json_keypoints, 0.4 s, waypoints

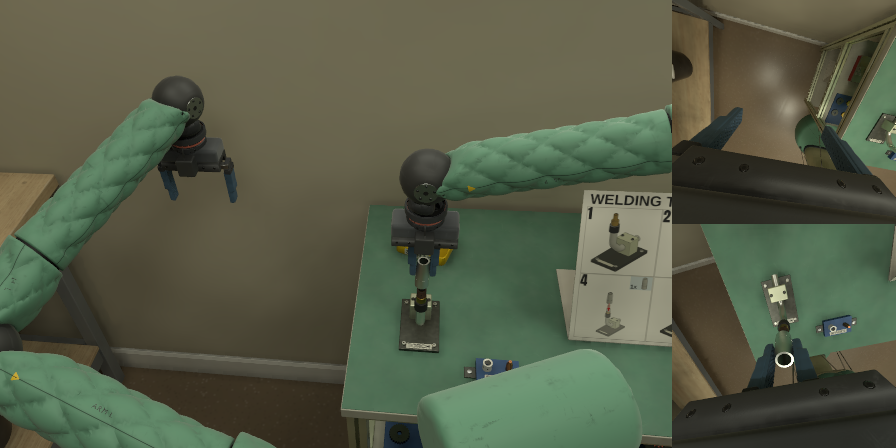R 513 130 215, 0 0 -100, 0 -100 0, 24. L 623 561 273, 0 0 -100, 0 -100 0, 110. Camera -254 135 1038, 72 14 -68, 13 -99 -6
{"right": {"points": [513.6, 129.9, 334.7, 513.4, 152.1, 214.7, 513.3, 107.8, 214.6]}, "left": {"points": [623.4, 560.9, 393.2, 623.2, 495.8, 273.3, 623.1, 625.8, 273.1]}}

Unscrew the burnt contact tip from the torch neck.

{"right": {"points": [513.5, 129.2, 350.4, 513.3, 139.3, 230.4, 513.3, 119.3, 230.4]}, "left": {"points": [623.6, 560.7, 393.0, 623.5, 495.7, 273.0, 623.4, 625.7, 273.0]}}
